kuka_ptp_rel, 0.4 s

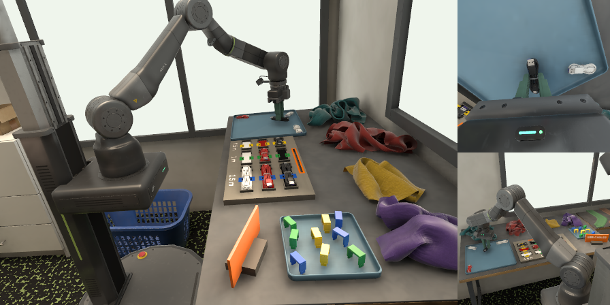R joints -39 60 56 0 64 -112, 612 355 36, 0 0 -100, 49 87 0, 18. Torso joints 422. Base. Camera 510 -841 433, -10 90 -41, 99 6 -11

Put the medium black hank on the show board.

PTP_REL {A1 4.36, A2 -6.62, A3 7.90, A4 -0.01, A5 -1.31, A6 7.41}
GRIP(0.0)
